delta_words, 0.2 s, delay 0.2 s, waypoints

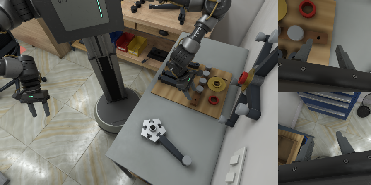R -533 711 360, 2 82 -57, -100 0 -3, 56. L 238 783 496, 44 86 -28, -53 0 -85, 58. Camera 884, -6 83 55, 100 7 0

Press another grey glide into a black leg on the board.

R right 0 tipaway 0 L right 34 away 70 tipnear 1 ccw 4 tipright 2
